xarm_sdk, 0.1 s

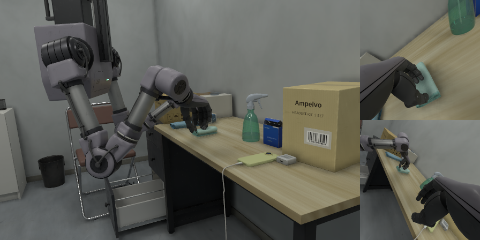R 430 -141 902, 13 24 -96, 45 85 28, 32, tips 15 23 124, 23 70 125, 5 70 125, -13 71 122, -33 71 110. L 463 311 786, 0 0 -100, -88 -47 0, 35, tips 15 -22 124, 23 -72 126, 5 -72 125, -13 -71 122, -33 -71 110. Base. Camera 418 -1071 1108, -4 98 -19, 100 3 -6
right.set_servo_cartesian([430.0, -140.6, 902.3, 163.9, 0.0, 151.9])
right.set_gripper_position(281)
right.move_thumb(15.2, 23.4, 124.4)
right.move_index(22.6, 70.1, 125.2)
right.move_middle(5.0, 70.2, 125.2)
right.move_ring(-12.9, 70.8, 121.8)
right.move_little(-33.1, 71.1, 109.6)
left.set_servo_cartesian([462.7, 310.8, 786.3, -180.0, 0.0, -61.8])
left.set_gripper_position(308)
left.move_thumb(15.2, -22.0, 124.3)
left.move_index(22.7, -71.6, 125.5)
left.move_middle(5.0, -71.9, 125.2)
left.move_ring(-12.9, -70.7, 121.7)
left.move_little(-33.2, -71.4, 109.6)
base.move(0.0, 0.0, 0.0)

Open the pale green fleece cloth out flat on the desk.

right.set_servo_cartesian([430.1, -140.5, 902.2, 163.9, 0.0, 151.9])
right.set_gripper_position(278)
right.move_thumb(15.3, 23.4, 124.4)
right.move_index(22.6, 69.7, 125.7)
right.move_middle(5.0, 70.1, 125.3)
right.move_ring(-13.3, 70.7, 121.8)
right.move_little(-32.9, 71.0, 109.6)
left.set_servo_cartesian([465.4, 312.2, 786.5, -180.0, 0.0, -61.8])
left.set_gripper_position(168)
left.move_thumb(16.2, -35.8, 121.8)
left.move_index(22.2, -64.5, 124.0)
left.move_middle(5.0, -68.4, 124.1)
left.move_ring(-12.0, -66.1, 121.7)
left.move_little(-32.5, -66.8, 109.5)
base.move(0.0, 0.2, 0.0)
